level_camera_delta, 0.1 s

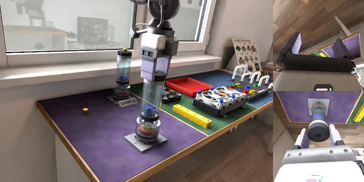R 66 143 526, 0 100 0, 62 0 79, 58. L 363 77 195, 0 100 0, -100 0 10, 94. Base. Camera 360, 4 36 93, 99 -10 0

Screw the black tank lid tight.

R500500500500515500496 L500500500 B500500500
